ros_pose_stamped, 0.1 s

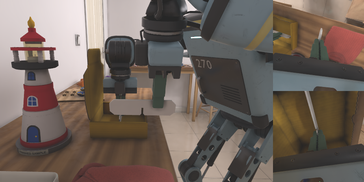R 499 7 60, 0 0 -100, -94 33 0, 2. L 496 284 184, -9 -25 -96, 34 90 -27, 2. Base. Camera 651 587 287, -33 -91 -25, -94 34 1
right_pose: {position: {x: 0.4986, y: 0.0073, z: 0.0597}, orientation: {x: 0.578, y: -0.816, z: -0.001, w: 0.000}}
right_gripper: {position: 0.0019}
left_pose: {position: {x: 0.4964, y: 0.2840, z: 0.1838}, orientation: {x: -0.176, y: -0.975, z: 0.133, w: 0.024}}
left_gripper: {position: 0.0019}
base: {forward: 0.0000, left: 0.0000, turn_left: 0.000}

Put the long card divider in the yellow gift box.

right_pose: {position: {x: 0.4985, y: 0.0072, z: 0.0337}, orientation: {x: 0.578, y: -0.816, z: -0.001, w: -0.001}}
right_gripper: {position: 0.0003}
left_pose: {position: {x: 0.4963, y: 0.2839, z: 0.1839}, orientation: {x: -0.176, y: -0.975, z: 0.133, w: 0.024}}
left_gripper: {position: 0.0000}
